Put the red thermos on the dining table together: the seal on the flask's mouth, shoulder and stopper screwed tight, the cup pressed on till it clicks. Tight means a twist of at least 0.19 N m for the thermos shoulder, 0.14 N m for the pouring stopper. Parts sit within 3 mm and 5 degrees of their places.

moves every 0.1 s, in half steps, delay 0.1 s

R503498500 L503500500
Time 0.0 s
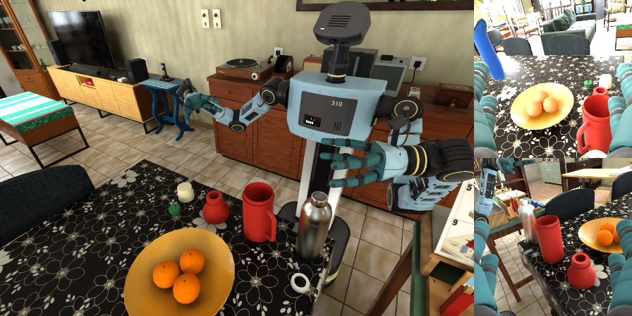C535 R463589455542507410410514459112t519434631i519566631m481566631r481434631e496634523 L546573349402507517518519597112t519566631i519434631m481434631r481566631e623632377

R503496500 L503496500
R503488500e500490500 L503488500e500490500
R501478501e500478500 L504478501e500478500
R503464503e500464500 L504466501e499466501
R503452503e500454500 L504454501e500454500
R504440501e497444500 L501440501e499444499
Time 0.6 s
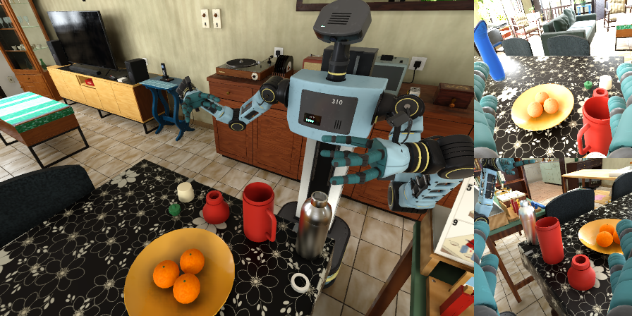C535 R463587455542507410410514459112t519434631i519566631m481566631r481434631e496631524 L546571349402507517518519597112t519566631i519434631m481434631r481566631e623630377

R503430500e494436500 L501430501e499434493
R503428500e494436500 L501428501e497432494
R503432500e496438499 L503432500e499436496
R503436500e499440499 L504438501e499440499
R503438500e499440499 L504440501e500440500
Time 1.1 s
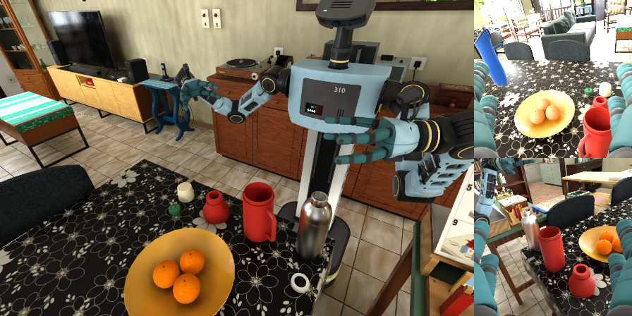C535 R463575455542507410410514459112t519434631i519566631m481566631r481434631e495620524 L546559349402507517518519597112t519566631i519434631m481434631r481566631e623618376

R503438500e500440500 L504438501e500440500
R504440501e500440500 L503440500e500440500
R503440503e500440500 L503440500e500440500
R503442503e500442500 L503442500e499442501
R503440500e500440500 L504440501e500442500
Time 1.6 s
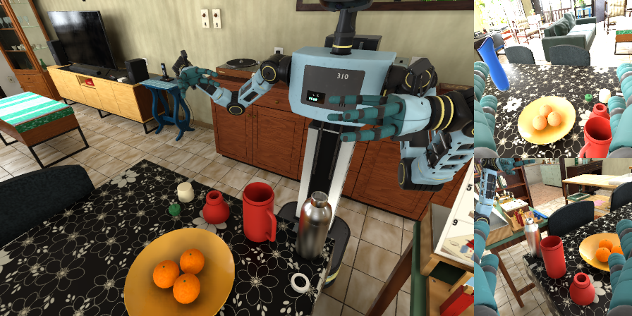C535 R463563455542507410410514459112t519434631i519566631m481566631r481434631e495609523 L546547349402507517518519597112t519566631i519434631m481434631r481566631e623607376

R503442500e500442500 L504442501e499442501
R503440500e500440500 L504440501e500442500
R504440501e500440500 L503440500e500440500
R504438501e500440500 L503440500e500440500
R504440501e500440500 L501440501e500440500
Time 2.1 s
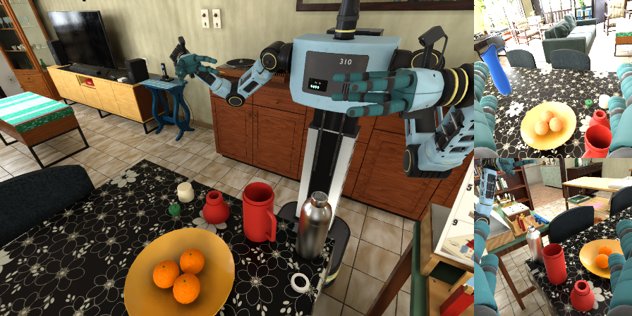C535 R463552455542507410410514459112t519434631i519566631m481566631r481434631e495597524 L546536349402507517518519597112t519566631i519434631m481434631r481566631e623596376

R503438500e499440499 L504440501e500440500
R503438500e499440499 L504440501e500440500
R503438500e499440499 L504438501e500440500
R503440500e500440500 L504440501e500440500
R503440503e500440500 L503440500e499442501
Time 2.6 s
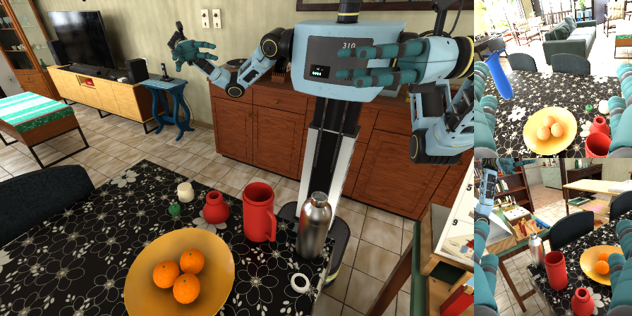C535 R463541455542507410410514459112t519434631i519566631m481566631r481434631e495586523 L546526349402507517518519597112t519566631i519434631m481434631r481566631e623584376

R503446503e503442500 L503446500e500444503
R503452503e506446500 L503454500e501450507
R503464500e506460500 L503466503e501462507
L503478503
hold
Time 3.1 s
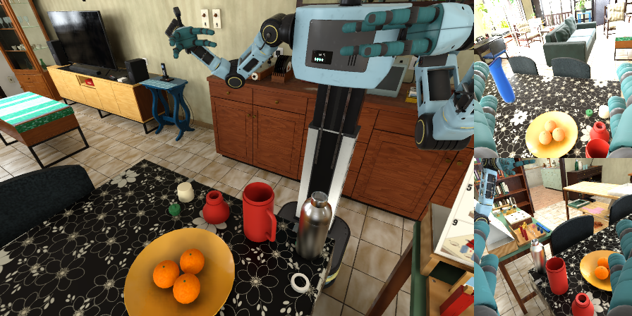C535 R463531455542507410410514459112t519434631i519566631m481566631r481434631e496575524 L546515349402507517518519597112t519566631i519434631m481434631r481566631e623574376

L503494500
hold
hold
hold
hold
B505495504
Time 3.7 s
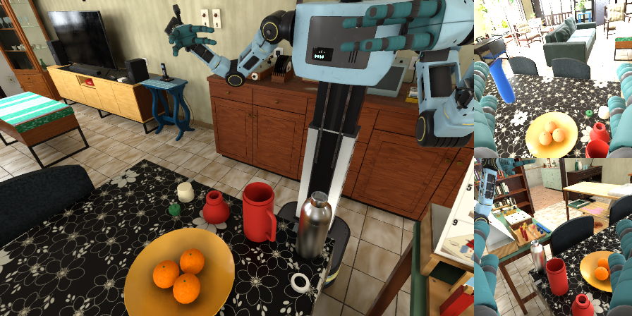C535 R463530455542507410410514459112t519434631i519566631m481566631r481434631e496574523 L546513349402507517518519597112t519566631i519434631m481434631r481566631e623573377

B516486511
B529476519
B538469524
B541467526
B538469524
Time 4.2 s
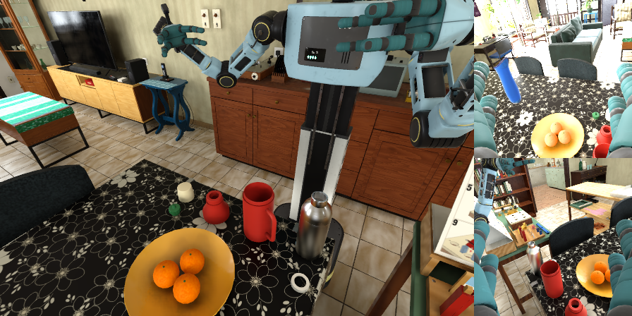C535 R453529446546507412412513455112t519434631i519566631m481566631r481434631e481574515 L541513344401507512513519597112t519566631i519434631m481434631r481566631e615572374

B529476518
B515487510
hold
hold
hold
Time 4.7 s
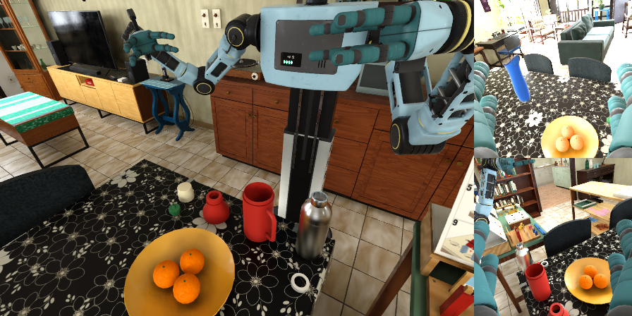C535 R437530433551507414415514450112t519434631i519566631m481566631r481434631e465574505 L530514335400507506508519598112t519566631i519434631m481434631r481566631e606573371

hold
hold
hold
hold
hold
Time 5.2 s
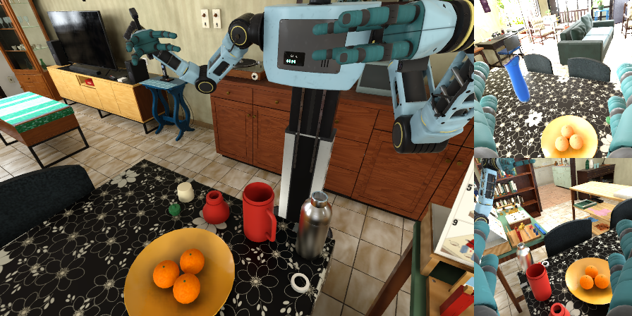C535 R438530433551507414415514450112t519434631i519566631m481566631r481434631e464574505 L531514335400507507508519598112t519566631i519434631m481434631r481566631e605572371

hold
R504498502
hold
hold
hold
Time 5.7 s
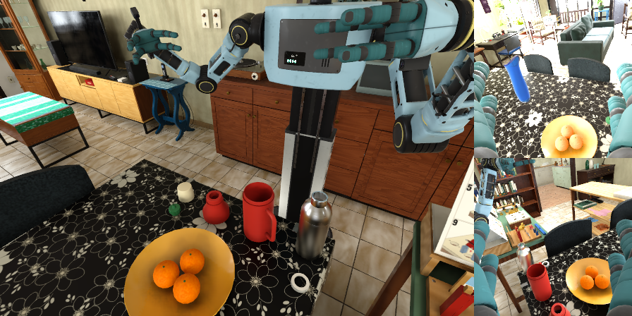C535 R439529433551507414415514450112t519434631i519566631m481566631r481434631e465574505 L532513336400507507508519598112t519566631i519434631m481434631r481566631e605572371

R528526506 L512528511500498497500t500498500i500503500m500503500r500497500
R552556507501502502500 L521560519501496492500t500488500i500512500m500512500r500488500
R580592507501504504500 L530600530505494483500t500488500i500512500m500512500r500488500
R598612506504506507500 L540624540507492477500t500489500i500511500m500511500r500489500e554560569
R606626504505506509500 L545640546509490470500t500489500i500511500m500511500r500489500e563560580
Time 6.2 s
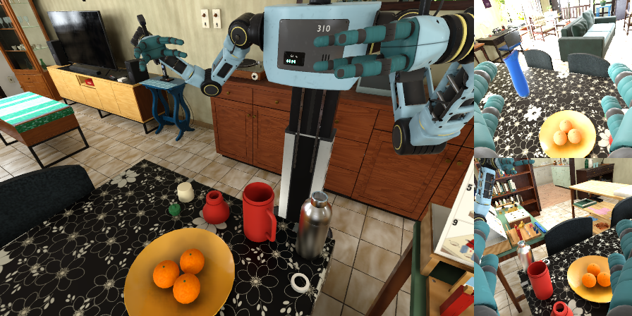C535 R442534434551507414414514451112t519434631i519566631m481566631r481434631e472579506 L533518337401509505507518598101t519558632i519441632m481441632r481559632e609577375

R610634498505506509500 L549646548509486464500t500489500i500511500m500511500r500489500e568554587
R607638492506506508500 L550648552511484460500t500489500i500511500m500511500r500489500e574544587
R604640485508508509500 L553646552511484457500t500498500i500504500m500504500r500496500e576536590
R600640477509508511500 L557646554513482456500t500488499i500519499m500519499r500481499e576526593
R598642472507508512500 L558644556513482456500t500497500i500505500m500505500r500495500e574518597
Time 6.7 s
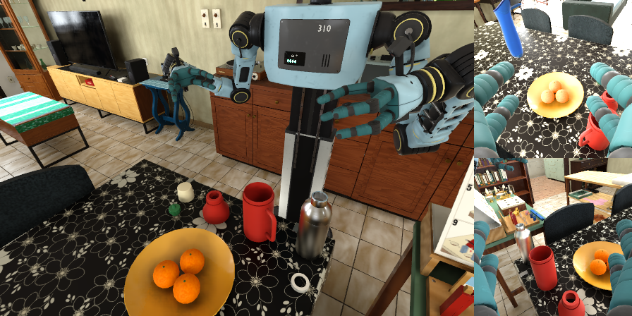C535 R463562433545512411411511456112t519434631i519566631m481566631r481434631e503589508 L542549346405532497500511599068t519542631i519457631m481457631r481543631e622587392

R596642466507508512500 L557644554514482457500t500485498i500521497m500521497r500479497e569512604
R594642460509510511500e621462509 L554644554514482460500t500503500i500495500m500495500r500505500e563506606
R589642454509510511500e591454529 L542642548513484466500r500507500e551500600
R585644449512510511500e565456535 L527638540512486470500e539498589
R581644444510508510500e541466528 L507620528509488477500e522498565
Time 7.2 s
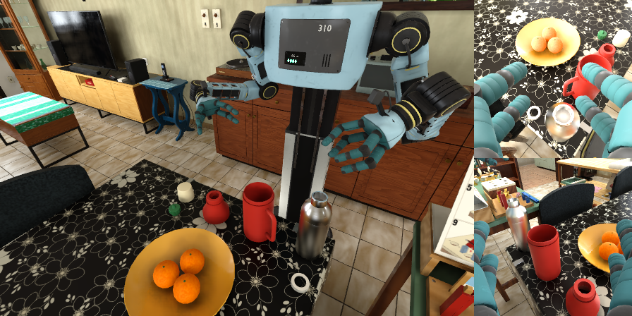C535 R480586426539517409408506462112t519434631i519566631m481566631r481434631e529584508 L552574355416554490490504599049t519534631i519469631m481469631r481531631e634590412

R577644437510508510500e521478519 L493598516506492482500e507500541
R574644429510508510500e508494504 L489564506
R570644425510508510500e494506492
R566640420509506508500e487520477 L496514501
R561632419509506508500e484528461
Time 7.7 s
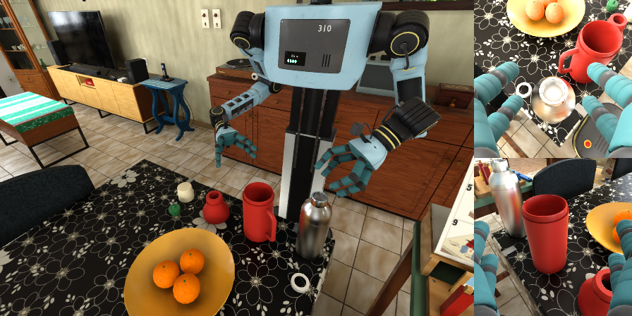C535 R495616413531524408405502468112t519434631i519566631m481566631r481434631e534581510 L553595359425565488484500599061t519539631i519461631m481461631r481539631e637590421

R550614426e474530462
R539592440e472526466
R525562461504502505500e478518479
Re488510489
hold
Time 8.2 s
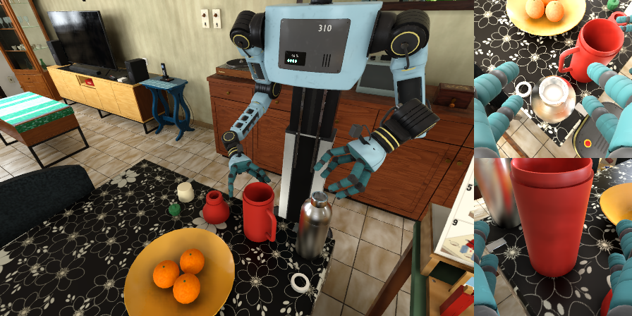C535 R504636400528528408404500471112t519434631i519566631m481566631r481434631e530586504 L553596359425565488484500599061t519539631i519461631m481461631r481539631e637590421

R502504499
hold
hold
R505510478 L492514499
R510520453 L483532498
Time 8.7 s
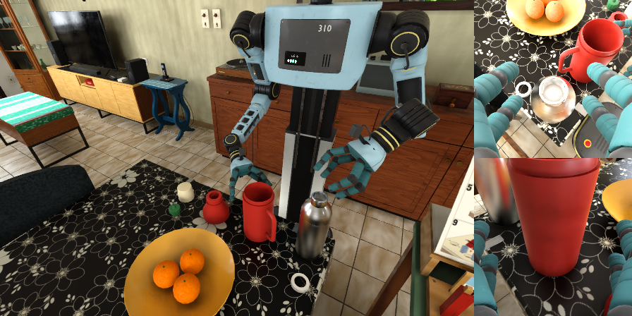C535 R505639398527529408404499472112t519434631i519566631m481566631r481434631e530586503 L553596359425565488484500599061t519539631i519461631m481461631r481539631e637590421

R517526435 L476546499
R519526428 L472552497
R518522431e481520451 L475552497
R518520439e474518462 L477548498
R514512457e475512476 L484532500
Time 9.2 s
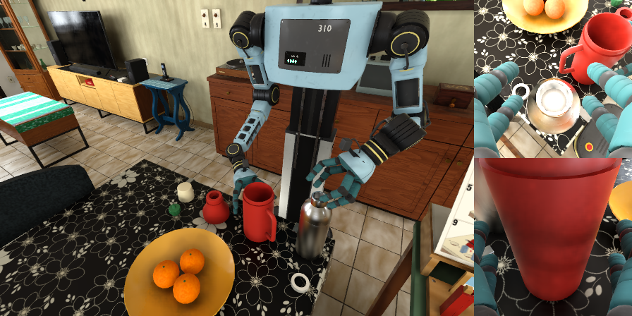C535 R508643387527529408404499472112t519434631i519566631m481566631r481434631e528590495 L549604358425565488484500599061t519539631i519461631m481461631r481539631e635591422

hold
R502502493 L497506503
hold
L500500503
hold
hold
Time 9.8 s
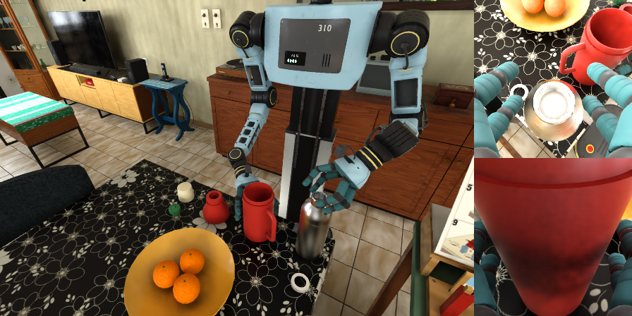C535 R510645382527529408404499471112t519434631i519566631m481566631r481434631e525591492 L547608358425565488484500599061t519539631i519461631m481461631r481539631e634591423

hold
L500498503
R500500503
hold
L500498503
hold
R500498503
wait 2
Rt500512500i500488500m500488500r500512500 Lt500488500i500512500m500512500r500488500
hold
Rt500511500i500489500m500489500r500511500 Lt500488500i500512500m500512500r500488500
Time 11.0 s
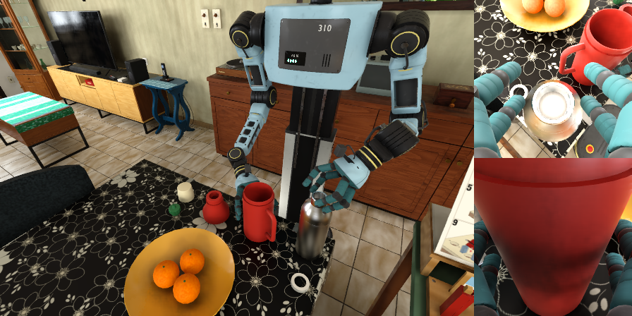C535 R510645382527529408404499471103t519441632i519560632m481560632r481440632e525591492 L547608358425565488484500599050t519532631i519466632m481466632r481534631e634591423

Ri500490499m500490499r500510499 Lt500499499i500502499m500502499r500498499
Rt500507501i500489502m500490502r500510502 Lt500491498i500513497m500513497r500487497
Rt500519502i500470502m500472502r500528502 Lt500482494i500527490m500527490r500473490
Rt500532499i500453496m500454496r500546496 Lt500474490i500538481m500539481r500461481
Rt500532499i500452495m500453495r500548495 Lt500481491i500529484m500539480r500461480
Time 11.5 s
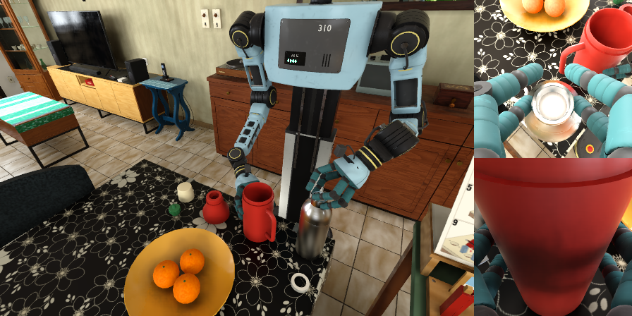C535 R509645382527529408404499472091t519447632i519553632m481553632r481447632e525591492 L546608358425565488484500599008t519514627i519490626m481475631r481525631e634591423

Ri500452494m500453494 Lt500495498i500508496m500533485r500467485
Rr500547494 Lt500513506i500481509m500505501r500495501
Lt500514506i500480509
Lt500511504m500507500r500493500
L500480503i500492502m500509499r500491499e493504495
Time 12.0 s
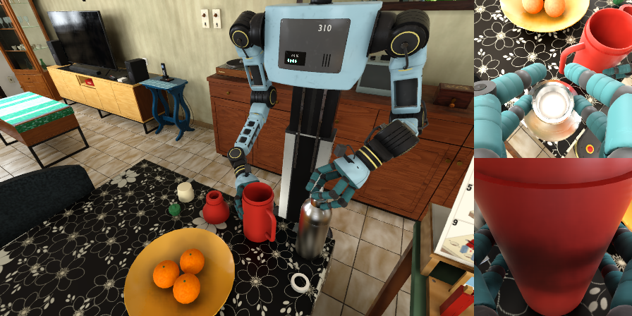C535 R510645382527530408404499471090t519448632i519553632m481552632r481448632e525591492 L546608358425565488484500599015t519518630i519486629m481474632r481526632e634591423

L498448501m500510499r500490499e492504484
L497406503m500511498r500489498e485504463
L497372503500502500500m500512497r500488497e479502437
L494352505500506500500t500499500r500487497e469500414
L491342508500508500500m500513496e457496393
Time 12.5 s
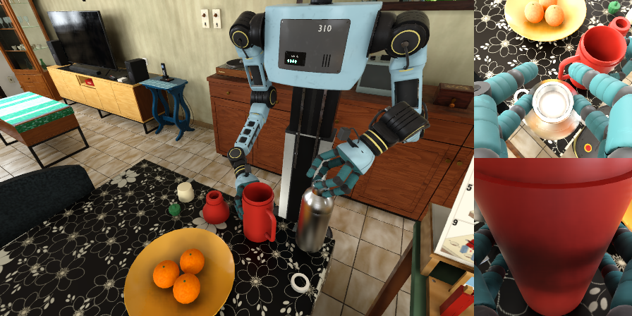C535 R510645382527530408404499471090t519448632i519553632m481552632r481448632e525591492 L546594358425565488485500599027t519522631i519479631m481474633r481526633e633591419

L483342511500510500500m500514495r500486496e444488378
L476342515500512500500m500515495r500485495e447470360
L464350522500514500500m500516495r500484495e462446345
L453360528500516500500r500483495e478420340
L441382535500518500500m500517495r500482495e472416358
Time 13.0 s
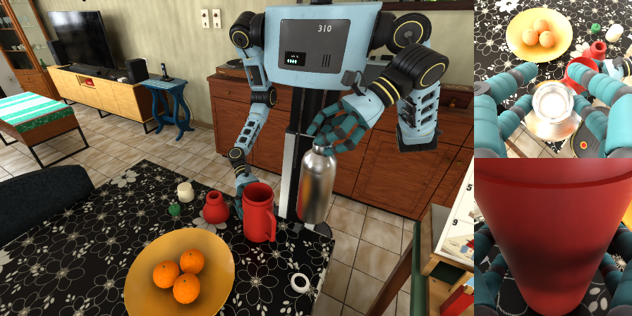C535 R510645382527530408404499472090t519448632i519553632m481552632r481448632e525591492 L543567360425565493491500600026t519521631i519479631m481474632r481526632e624588395

L427410544500518500500m500518494r500481494
L412444551500518500500m500519494
L400480558501516502500r500480493
L396504559501516502500m500520493r500479493
L402514557500514503500m500521493r500478492e432500499
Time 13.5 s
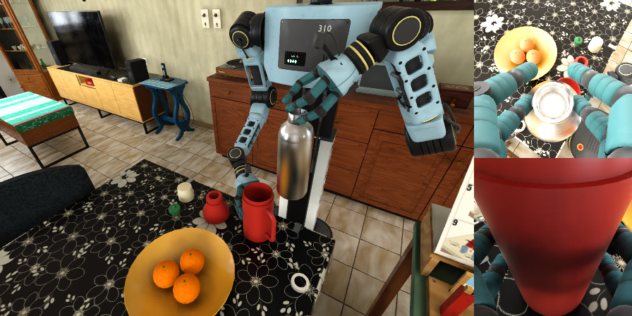C535 R509645382527530408404499472090t519448632i519553632m481552632r481448632e525591492 L526552369425566502502500600026t519521631i519479631m481474632r481526632e615576375

L414516550500512503500m500522492r500478492e437502505
L426516545m500523492r500477492e445502509
L439516536498506501500m500524492r500476492e458502509
L457522527500504500500r500475491
L475522517500504500500m500525491
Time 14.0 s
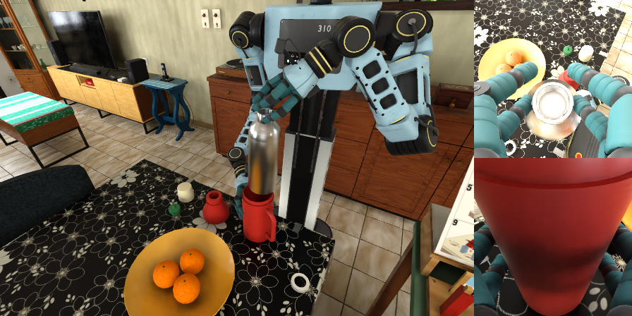C535 R509645382527530408404499472090t519448632i519553632m481552632r481448632e525591492 L511555377425566507509500600026t519521631i519479631m481474632r481525632e604576375

Lm500526490r500474490
Lm500527490r500473490
hold
Lm500528489r500472489
L500498503m500529489r500471489
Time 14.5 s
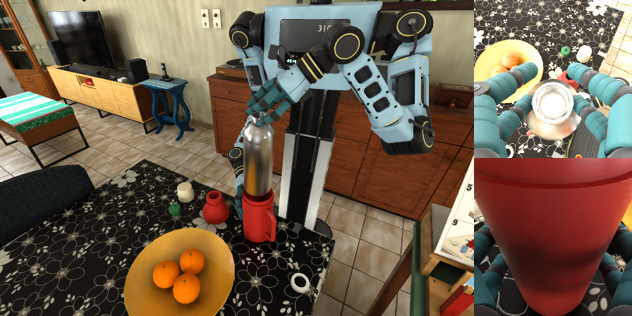C535 R509645382527530408404499472090t519448632i519553632m481552632r481448632e525591492 L509558379425566508510500599026t519521631i519479631m481475632r481525632e602577376

Lm500529488r500471488
Lm500530488r500470488
Lm500531487r500469487
hold
L500504503m500532486r500468486
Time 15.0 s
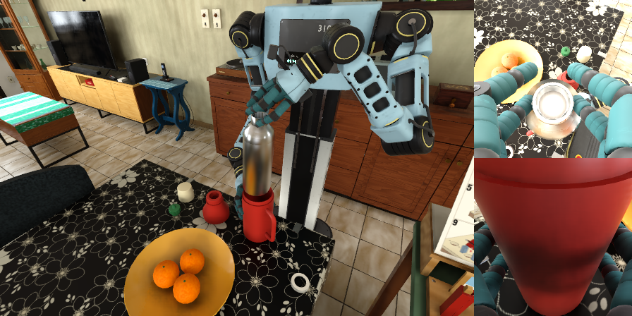C535 R509645382527530408404499472090t519448632i519553632m481552632r481448632e525591492 L509558379425566508510500599026t519521631i519479631m481475632r481525632e602577376

L497516505m500533486
L495530507r500467485
L497538505m500534485r500466485
L498554504
L501574502m500535484r500465484e539530532
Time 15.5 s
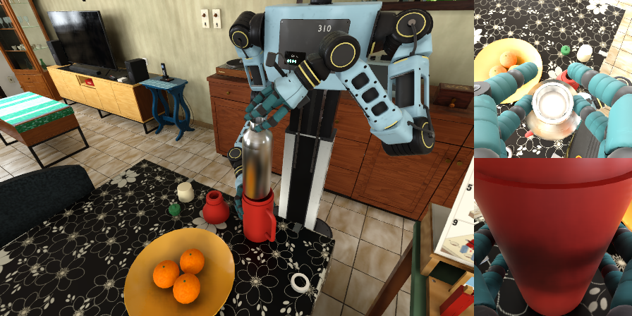C535 R509645382527530408404499472090t519448632i519553632m481552632r481448632e525591492 L508561379425566508510500599026t519521631i519479631m481475632r481525632e604578377

R501500502 L503598500m500536484e550534542
L503618500m500536483r500464483e559536550
L503630500m500537483e560532552
L503636500r500463482e559528550
L503632500m500538482r500462482e551522546
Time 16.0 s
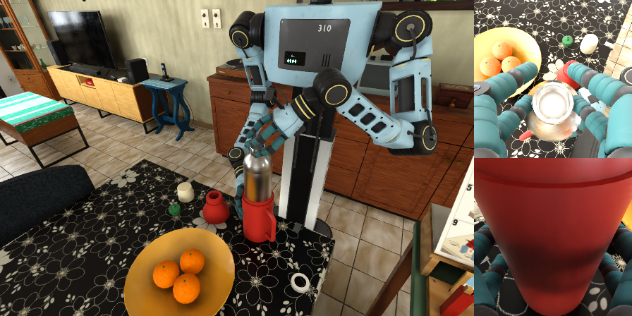C535 R509645382527530408404499472090t519448632i519553632m481552632r481448632e525591492 L508582379425565508510500599026t519521631i519479631m481475632r481525632e613584385

L504620499m500539481r500462481e542518538
L504600502r500461481
L504576502m500540480
L503550500r500460480
L501528502
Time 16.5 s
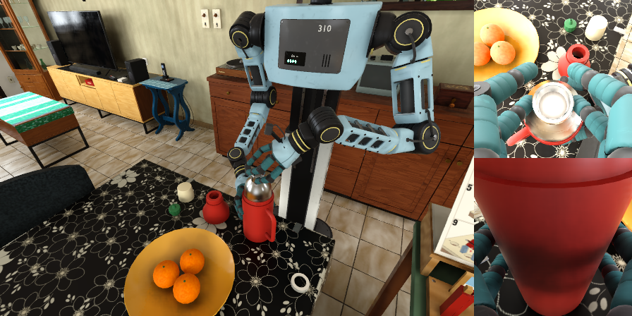C535 R509645382527530408404499472089t519448632i519553632m481552632r481448632e525591492 L508602379425565508510499599026t519521631i519479631m481475632r481525632e620588392

L501512502
hold
hold
hold
Rt500516501i500475501m500476501r500524501 Lt500514500i500487500m500529486r500471486
Rt500501500i500501500m500501500r500501500 Lt500521500i500479500m500520490r500480490
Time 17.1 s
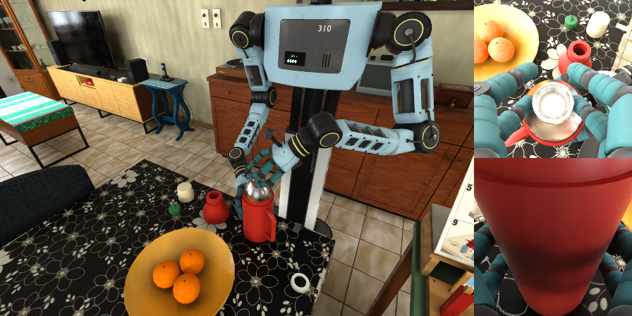C535 R509645382527530408404499472090t519448632i519553632m481552632r481448632e525591492 L508606379425566508510500599027t519521631i519478631m481475632r481525632e621588393

Rt500498500i500502500m500502500r500498500 Lt500518500i500482500m500517492r500482492
Rt500496500i500503500m500504500r500496500 L501498502m500514494r500485494
Rt500491500i500507500m500507500r500492500 Lm500511495r500487495
R500498503t500491500i500508500m500507500r500491500 Lm500508497r500490496
Rt500495500i500504500r500494500 Lm500506498r500493498
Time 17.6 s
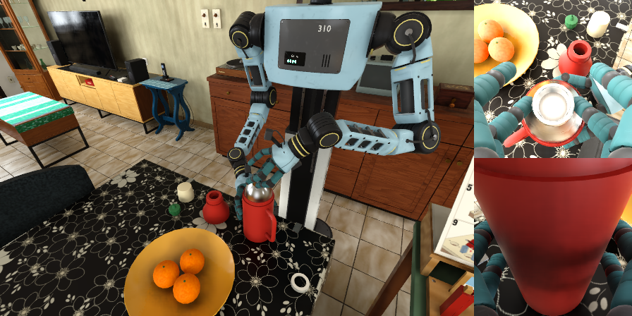C535 R509645382527529408404499472105t519440631i519560632m481559632r481441632e525591492 L508606379425566508510500599067t519542631i519459631m481474629r481526630e621588393

Lm500503499r500496499
Rr500500499 Lm500500499r500499500
Rm500500499 Lm500497500r500502500
Lm500495501r500505501
Lm500492501r500507501
Ri500501499m500501500 Lm500489501r500510501
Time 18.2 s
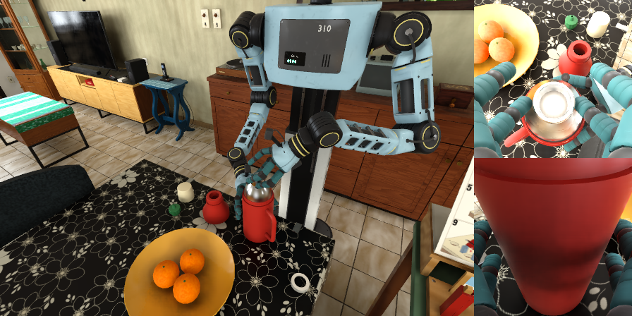C535 R509645382527529408404499471110t519437631i519562632m481562631r481437631e525591492 L508606379425566508510500599067t519542631i519458631m481470630r481530630e621588393

Lm500490501r500510501
Lm500493501r500508501
Lr500505500
hold
hold
hold
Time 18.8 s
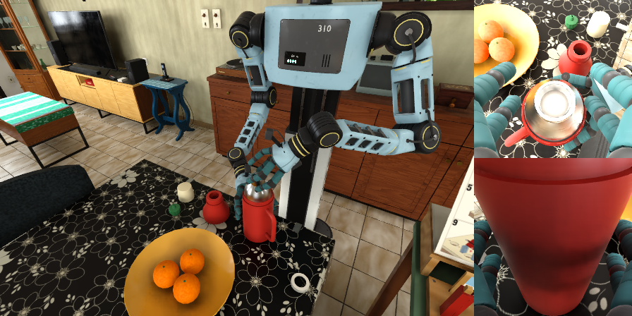C535 R509645382527529408404499471111t519437631i519563631m481563631r481437631e525591492 L508606379425566508510500599067t519542631i519458631m481459631r481541631e621588393

hold
R495494519 L506482501
R486482553 L514452499
R476472584501496514500 L543446486500494500500
R469466605503492539500 L582468464500488500500e571482502
R465466606508482573500 L611508443500482500500e605474518
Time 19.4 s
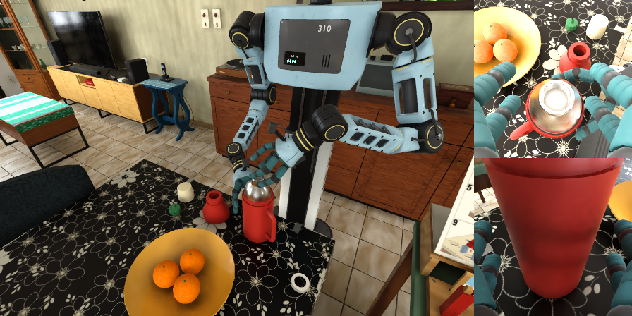C535 R507643390527531409404497471111t519437631i519563631m481563631r481437631e525590497 L511600377425566507509500600067t519542631i519458631m481459631r481542631e623587391

R464468592512470604500 L624544424500476500500e618468530
R464472570519458624500e487462575 L620570413500472500500e609466535
R461476553523446633500e483474555 L608586404500466500500
R455478539528436632500e474486534 L593598399499464498500
R449480529535426629500e457500517 L576610394499462498500
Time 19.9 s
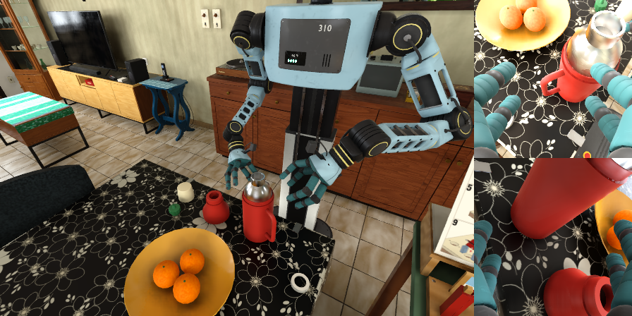C535 R500638405517555418437442448111t519437631i519563631m481563631r481437631e524583514 L533609362424565495492499600067t519542631i519458631m481459631r481542631e642582396

R446482519539416621500e432514502 L558618391497462500500
R444482510545406613500e401526483 L538628392497462500500
R442484501548398603500e369532463 L519634400499466498500
R440484492553390594500e343532440 L500636412499470498500
R438486484556384581500e328524413 L486628432499474498500
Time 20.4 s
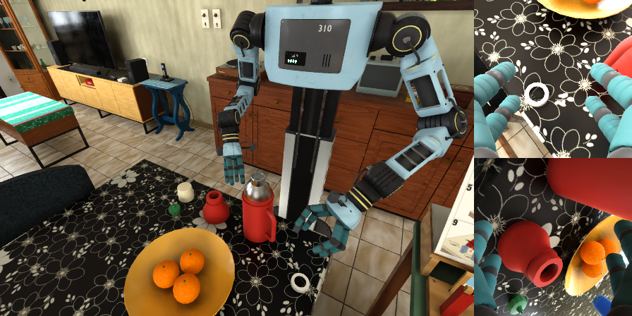C535 R490636408504582443528444422111t519437631i519563631m481563631r481437631e510585514 L542632341428565477469499595067t519542631i519458631m481458631r481542631e643583400

R435486478558376568500e327514386 L479610452499480498500
R435488471561370553500e340500364 L480582472
R431490463561366540500e358486348 L487548487
R436498459557374526500e389476351
R444510460550390514500e420474367 L499508498499498498500
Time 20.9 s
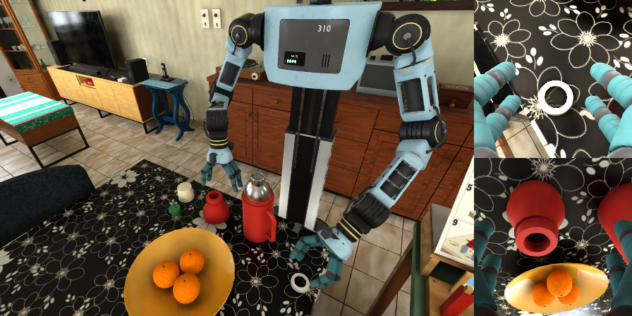C535 R479634403499598480594493465111t519437631i519563631m481563631r481437631e480588494 L539650333430565470460499591067t519542631i519458631m481458631r481542631e631588398

R459514469538420505500 L500502500
R478510482523452499500
R489504493
R497500500503492500500
hold
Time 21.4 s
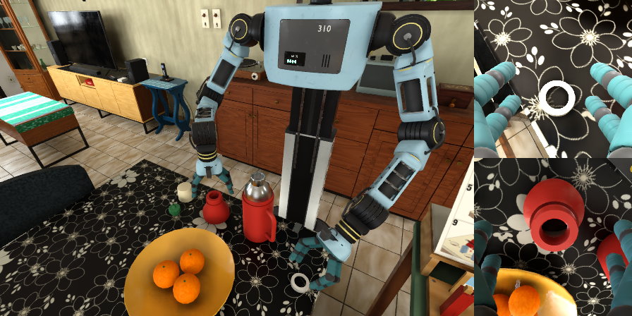C535 R473636399501600500600499508111t519437631i519563631m481563631r481437631e469584476 L539651332431566469459500591067t519542631i519458631m481458631r481542631e630588399

hold
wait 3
R503498500
hold
hold
hold
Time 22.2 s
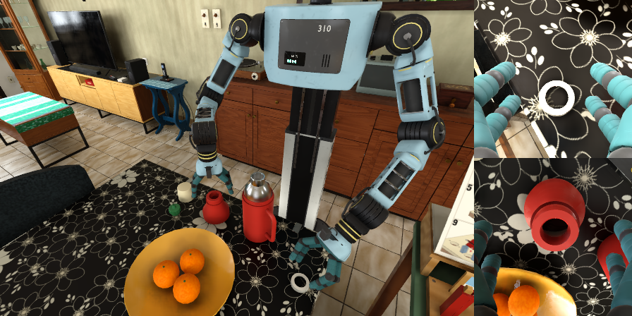C535 R473636399500600500600500509111t519437631i519563631m481563631r481437631e469584475 L539651332431566469459500591067t519542631i519458631m481458631r481542631e630588398

R501500502
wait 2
L493524504
L484548505
L477566503
L477564498
L485546497
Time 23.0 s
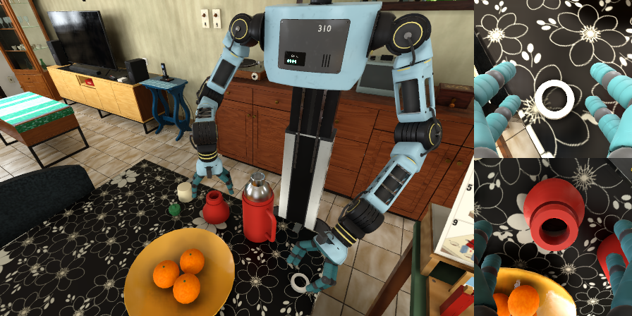C535 R473636399500600500600500509111t519437631i519563631m481563631r481437631e469584475 L537655333431565469459500591067t519542631i519458631m481458631r481542631e626589398

hold
hold
hold
Lm500499500
hold
